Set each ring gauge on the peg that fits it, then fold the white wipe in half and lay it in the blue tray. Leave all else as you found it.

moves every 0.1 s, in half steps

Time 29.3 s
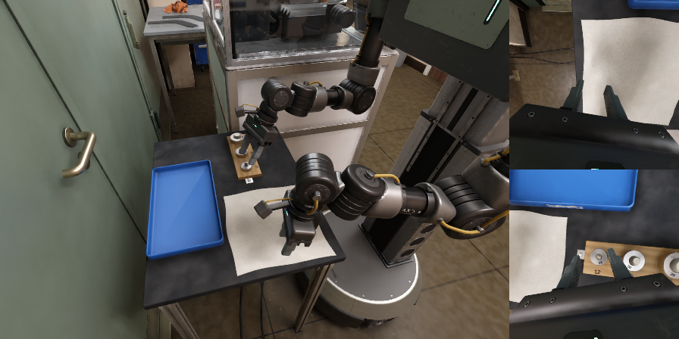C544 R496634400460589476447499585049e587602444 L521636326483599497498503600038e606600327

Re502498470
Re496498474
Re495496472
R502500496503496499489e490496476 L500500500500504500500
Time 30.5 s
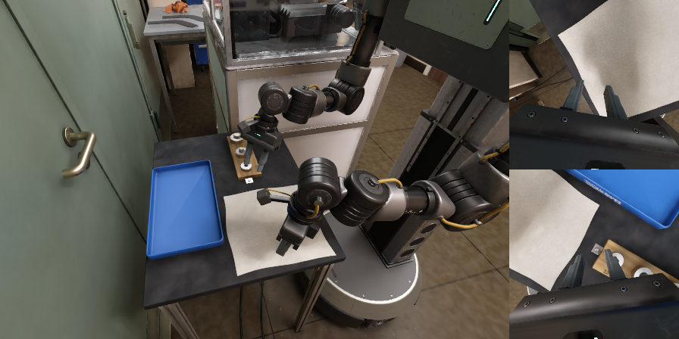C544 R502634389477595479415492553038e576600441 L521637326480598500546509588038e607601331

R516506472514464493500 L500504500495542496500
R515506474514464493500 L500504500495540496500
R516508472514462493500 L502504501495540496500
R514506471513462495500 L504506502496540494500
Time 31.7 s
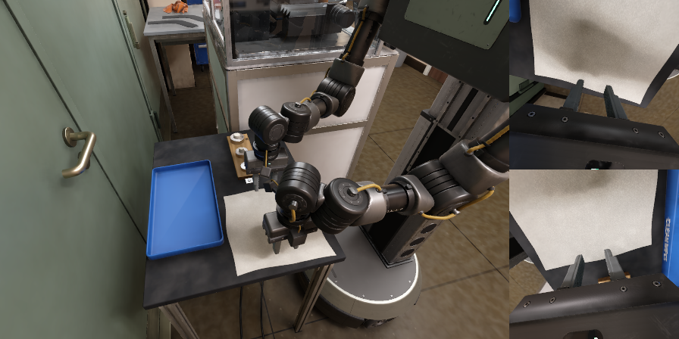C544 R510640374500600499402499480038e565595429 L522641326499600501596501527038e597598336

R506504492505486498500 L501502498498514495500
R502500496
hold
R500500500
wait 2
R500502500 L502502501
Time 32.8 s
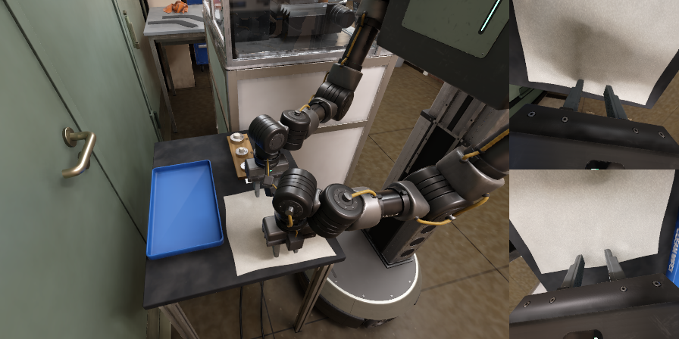C544 R511646373500600500403500477038e564600428 L522646326500600500597500523038e596602335

R500530500e498534499 L497530501e499534502
R500514500 L500516500
hold
R500506500
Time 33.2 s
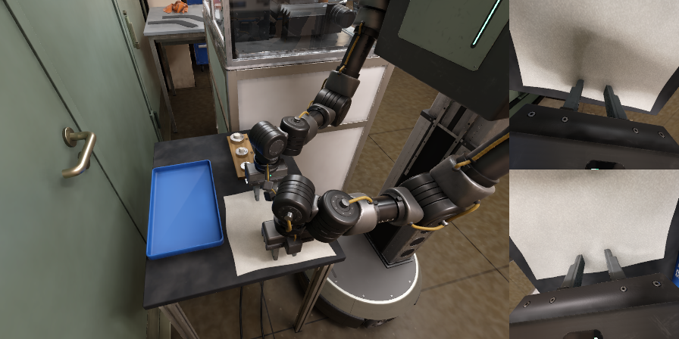C544 R511649373500600500403500477038e563604428 L522649326500600500597500523038e596607335

hold
hold
R500506500500500500495 L502506501500500500495
hold
hold
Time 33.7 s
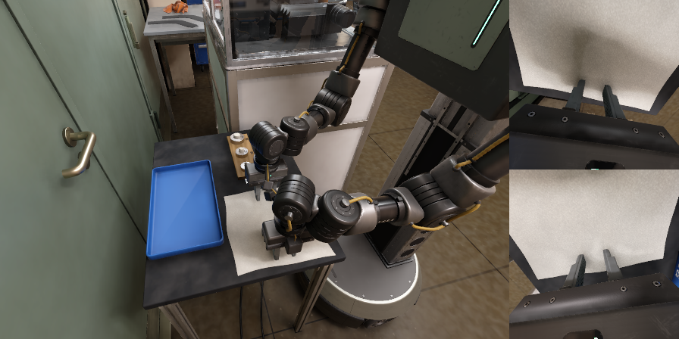C544 R511649373500600500403500477034e563604428 L522649326500600500597500523034e596607335

R500506500500500500495 L500506500500500500495
hold
R500506500500500500495 L498506499500500500495
hold
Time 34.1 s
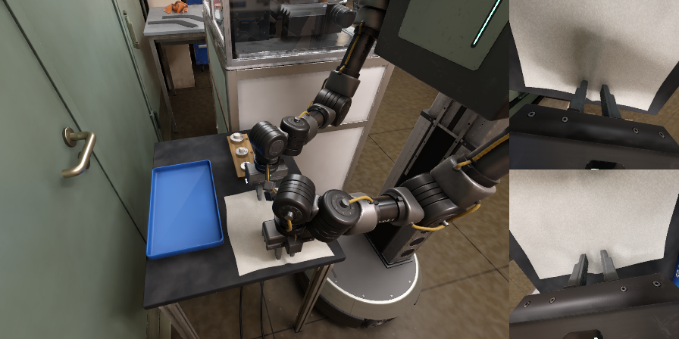C544 R511649373500600500403500476025e563604428 L522649326500600500597500523025e596607335

R500506500500500500495 L498506499502500501495
hold
R497506501500500500495 L500506500500500500495
hold
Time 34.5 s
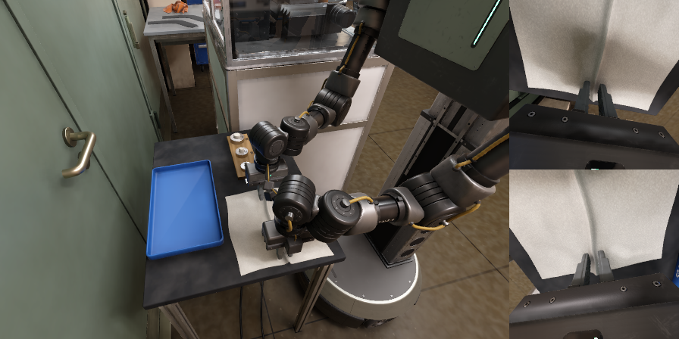C544 R511649373500600500403500476016e563604428 L522649326500600500597500523016e596607335

R497506501500500500495 L500506500501500498495
hold
R500506500500502500497 L500506500500500500497
hold
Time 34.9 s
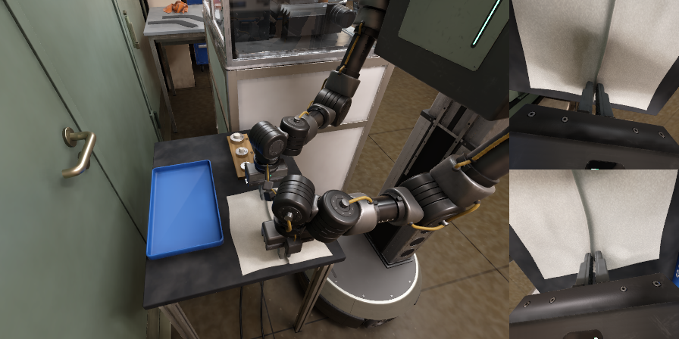C544 R511649373500600500403500477007e563604428 L522649326500600500597500523007e596607335

R500506500500500500497 L503506499500500500497
hold
hold
hold
L501506498501500498497
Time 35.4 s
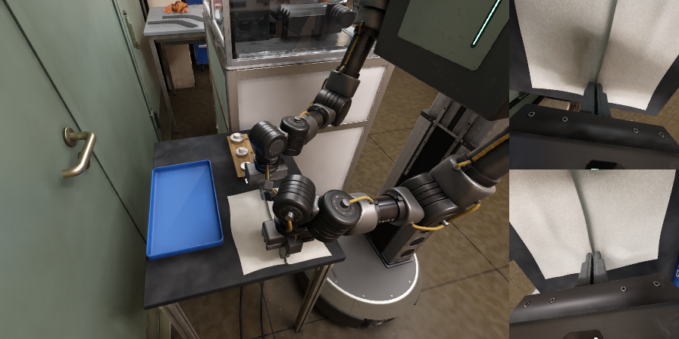C544 R511649373500600500403500477002e563604428 L522649326499600500597501523002e596607335

hold
hold
R497490501499500502500 L500492500499502502505
R496472500498500506500 L498474499498502506500e510504502
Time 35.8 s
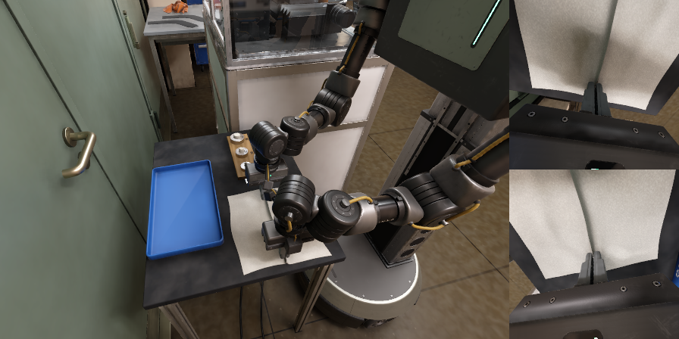C544 R511649373500600500403500477002e563604428 L522649326499600500597501523002e596607335

R494448498495500511500 L496446498497500512500e513504501
R496430498493502512500 L496428498498500514500e512504498
R494420498492502514500 L493420501497500516500e505500498
R491420496492500514500 L489422500497500516500e498498499
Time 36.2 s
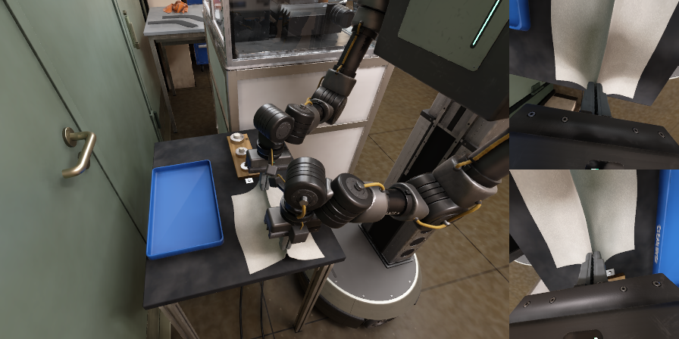C544 R510638373493600496403492478002e561604432 L521638326491600499597509523002e598607336

R484418496493500517500 L484418497497500518500e492498492
R480416496492500518500 L479414498498502521500e486496492
R472412495491500522500 L473412497497500523500
R463416495490500524500 L462416497496500524500
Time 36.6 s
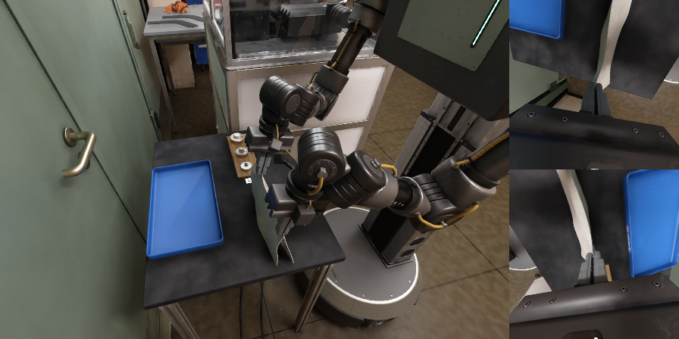C544 R506619372478597490405477478002e554602435 L517619326476597497595524522002e595606334

R441432501491500522500 L441432501496500524500
R419452507493500521500 L419450507496500524500
R401480513494500519500 L403478513498500521500
R395498517495500517500 L397498517499500517500
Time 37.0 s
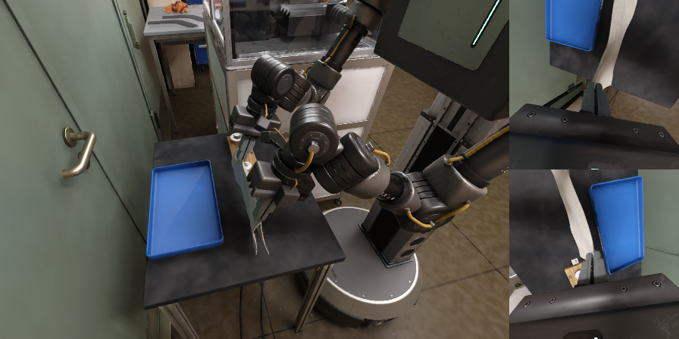C544 R491609373465592485410462480002e547598436 L503609327462592494590539521002e586603331

R395508518496500516500 L395508518500500515500
R396508519498502514500 L396508519500500515500
R396508519498502514500 L396508519500500515500
R394508520497500516500 L396508519499500517500
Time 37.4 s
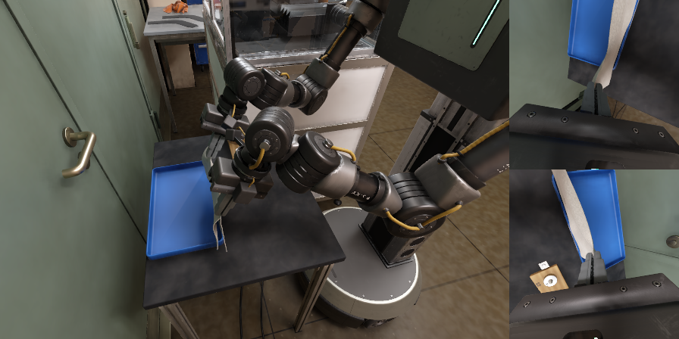C544 R471610376456588484414453481002e544596434 L482610331453588494586547521002e576597325

R395510518497500516500 L396510519497500516500
R395508518497500516500 L396510519498500514500
R394508520497500516500 L396508519500500515500
R396510521497500516500e472474479 L396508521500500515500
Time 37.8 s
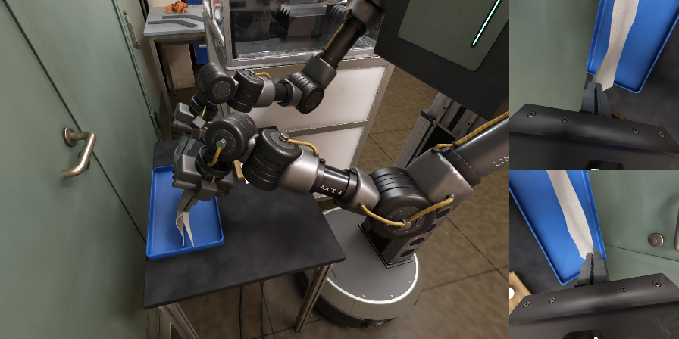C544 R450612380447583482419445482002e539592430 L461612334445583493581555521002e564588320

R398510520498500514500 L398508520500500515500
R402506517498500514500 L403506520500500515500
R422504515497500512500 L423506513499500513500
R448504511498500510500 L448504511499500508500
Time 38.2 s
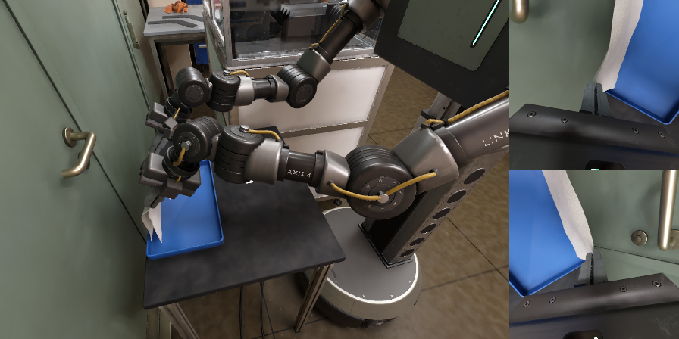C544 R432613383441578481423438483002e532585427 L444613338438578493576562521002e552575323

R474502506 L476502505
L492498503501500503500
hold
hold
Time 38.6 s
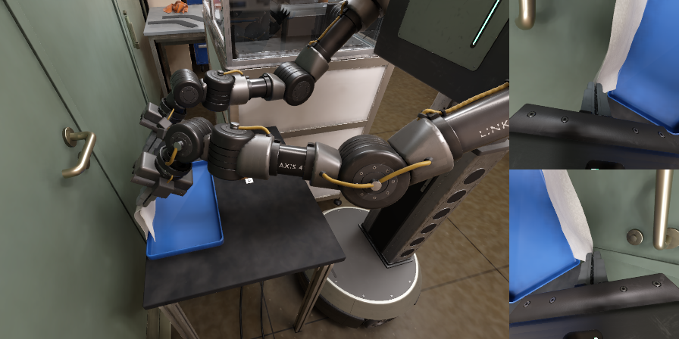C544 R427614384439576481425436483002e531584427 L439613339436576492574564521002e550572324

hold
hold
hold
hold
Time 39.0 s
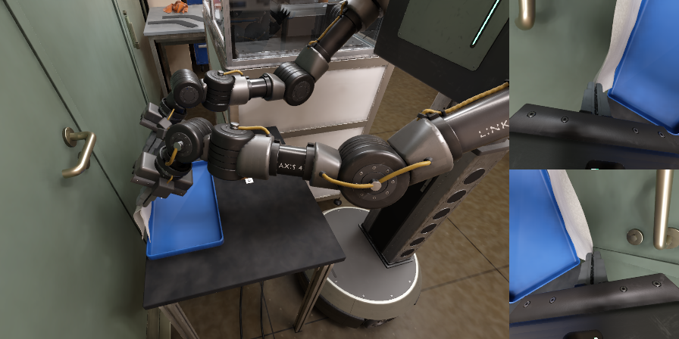C544 R427614384438576481425436483002e531584427 L439613339436576492574564521002e550573324

hold
hold
hold
hold
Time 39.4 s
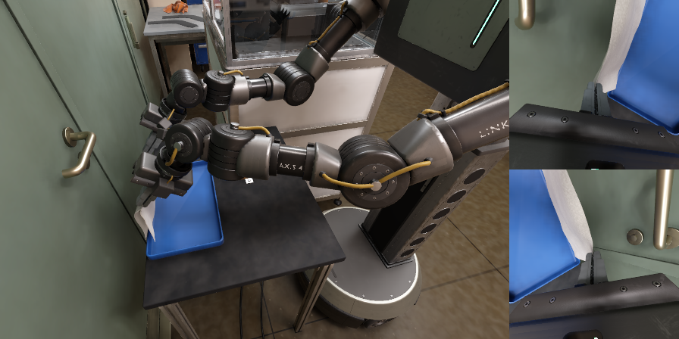C544 R427614384438576481425436483002e531584427 L439613339436576492574564521002e550573324

hold
hold
hold
hold
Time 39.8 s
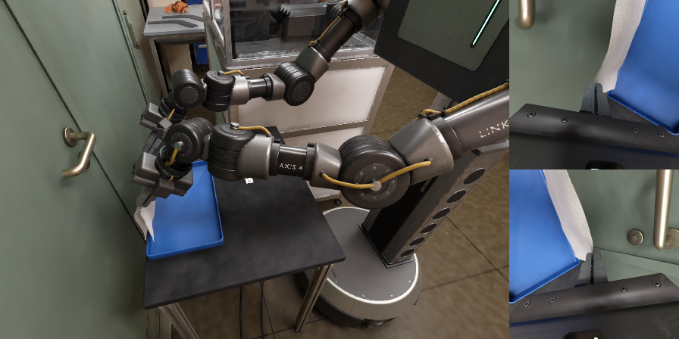C544 R427614384438576481425436483002e531584427 L439613339436576492574564521002e550573324

hold
hold
hold
R502502501 L502502501
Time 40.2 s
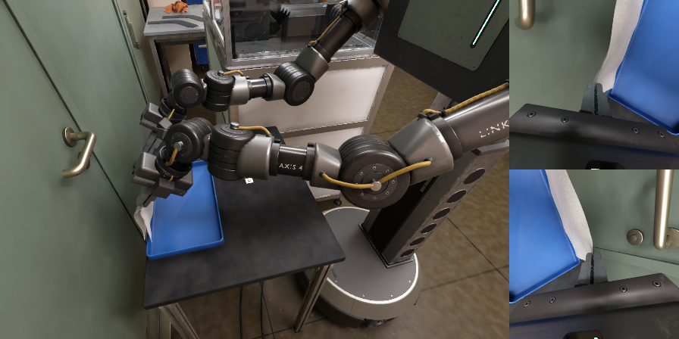C544 R427614384438576481425436483002e531584427 L439613339436576492574564521002e550573324

R506512500 L504514500
R510524502 L510528502
R520540504501502498500 L520542504501500498500
R529548508500502494500 L530552506500500494500
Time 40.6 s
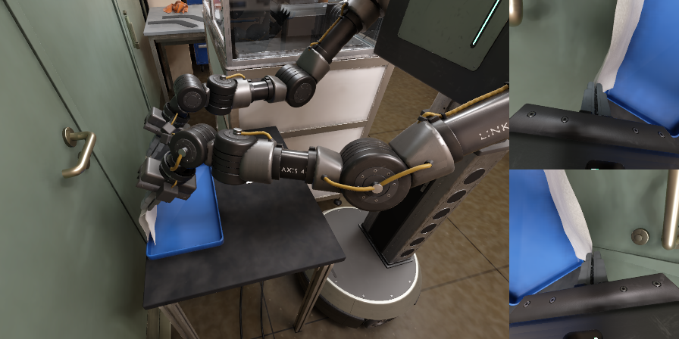C544 R429617384439576481425436483002e533586428 L440617339436576492574564521002e551575324

R539550510502500490500 L538550507502500490500
R545546512504500486500 L543546512501500487500
R547544511504500484500 L547542513502500486500
R549542512504500484500 L549544512503500484500
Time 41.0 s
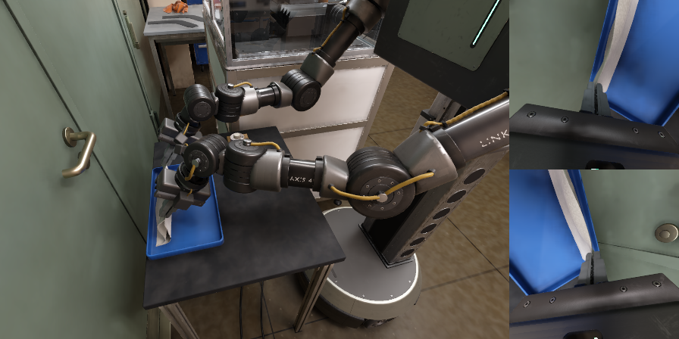C544 R438628387445582483420443482002e538590430 L449628341443582493579557522002e556580324

R549542512504500484500 L550542510503500482500
R549542512505500483500 L552544511503500482500
R552544511505500483500 L550542515503500482500
R550542510505498483500 L548542514503500482500
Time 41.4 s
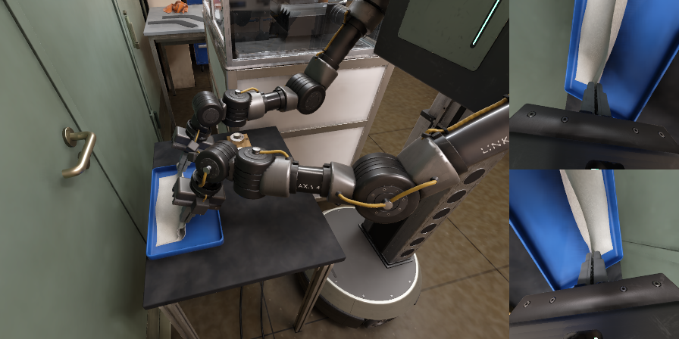C544 R448636389455588486414453481002e542594431 L459636343453588495585547523002e560585326

R551542513505500483500 L548542514501500481500
R547540511505500483500 L549542512501500483500
R542534509505500487500 L544536510502500486500
R532526507505500489500 L532526507503500488500
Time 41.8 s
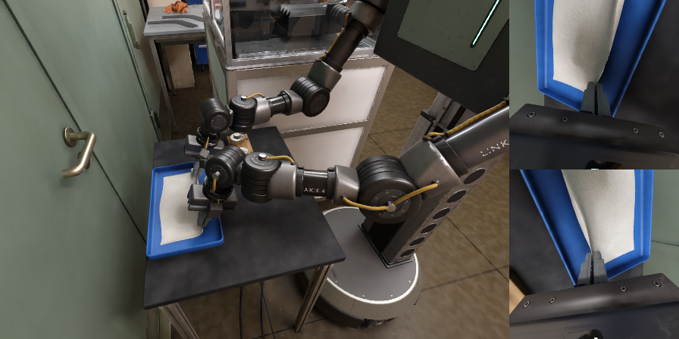C544 R456644391464593488410462479002e546597432 L467644346462592496590538523002e563588327

R519514506 L517512505
L507506503
hold
hold
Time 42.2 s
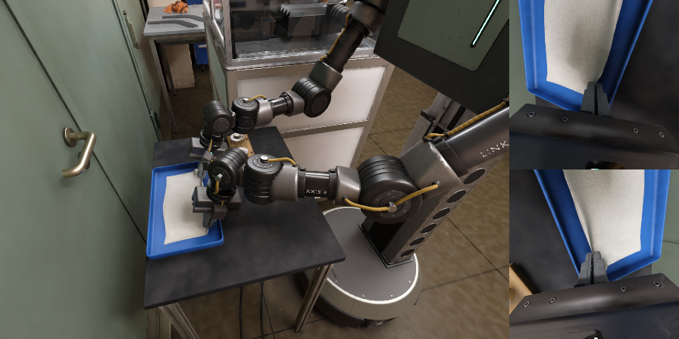C544 R459646392467594490409466479002e547597433 L471646346466594497591534524002e564588328

hold
R501500498500500500516 L499498497500500500516
hold
R500500500 L500500500
hold
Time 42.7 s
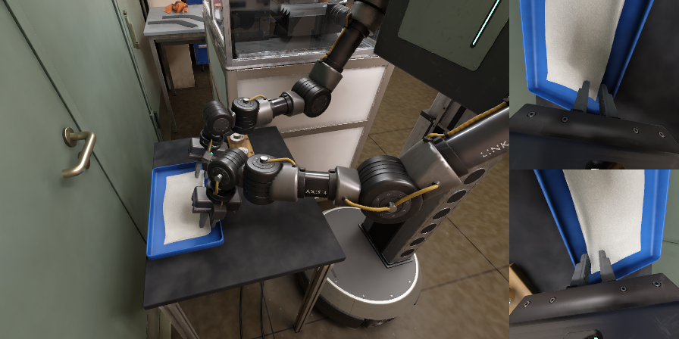C544 R459646392467594490409466479018e547597433 L471646346466594497591534524018e564588328

hold
hold
R502492501 L502492501
R506480502 L506480500
R512466503 L511466500
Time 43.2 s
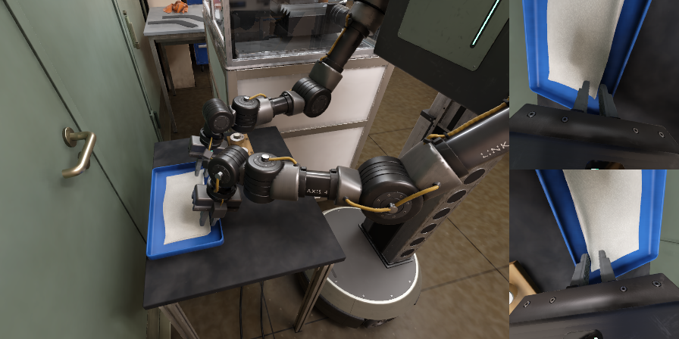C544 R460644392467594490409466479018e547598433 L471644346466594497591534524018e565589328

R516452504 L517452501
R521442507 L523442501
R527438514 L532440502
R541438522500500500527 L545438502500500500527
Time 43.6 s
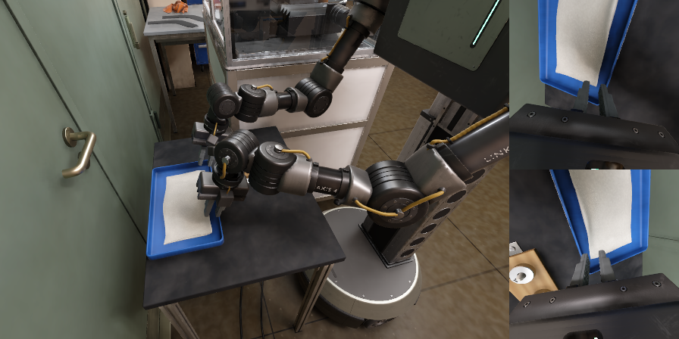C544 R464634393467594490409465479018e549599435 L475634346466594497591534524018e568592328

R555438530 L561436504
R564434534e524518536 L574434505
R569432538e520516539 L578432505
R569434538e517512537 L576436504
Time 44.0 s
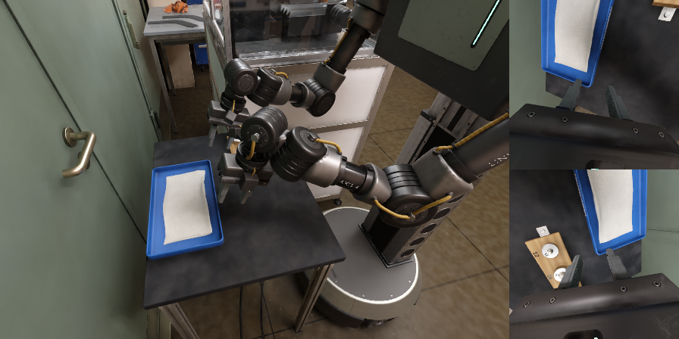C544 R477619401467594489409465479045e553603442 L491619347465594497591535524045e577598332

R567438537e516510535 L575438503e537520516
R557450530e509506525 L564448503e526514505
R541464522e504504517 L547462502e515510495
R521480511e501502509 L527480503
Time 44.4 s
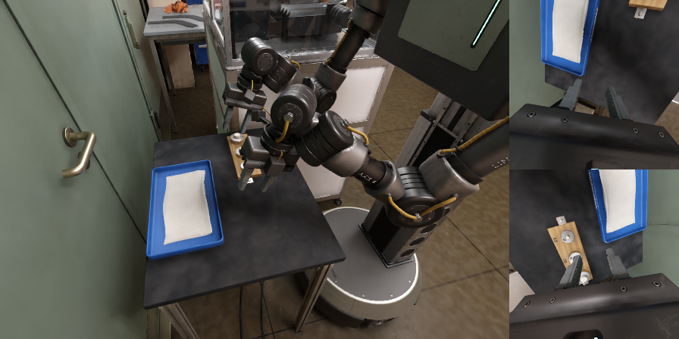C544 R487610406466594489409465479045e556605448 L502610348465594497591535524045e583602334

R507492505e498498504
Re498498499 L502500501
R500500500
hold
